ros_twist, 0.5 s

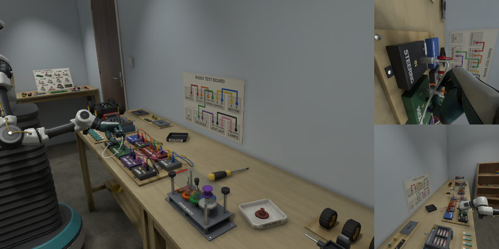R 475 -499 57, 25 -68 -69, 96 29 6, 1, tips 18 35 106, 19 56 107, 7 46 62, -10 44 56, -23 42 51. Base. Camera 82 -1684 533, 53 79 -31, 82 -57 -3

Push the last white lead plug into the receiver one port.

twist: {linear: {x: -0.008, y: 0.015, z: 0.001}, angular: {x: -0.08, y: -0.03, z: 0.00}}
gripper: {position: 0.000}
thumb: {thumb_x: 0.002, thumb_y: 0.013, thumb_z: -0.008}
index: {index_x: 0.004, index_y: -0.012, index_z: -0.008}
middle: {middle_x: 0.000, middle_y: 0.000, middle_z: 0.000}
ring: {ring_x: 0.000, ring_y: 0.000, ring_z: 0.000}
little: {little_x: 0.000, little_y: 0.000, little_z: 0.000}
cmd_vel: {linear: {x: 0.000, y: 0.000}, angular: {z: 0.000}}
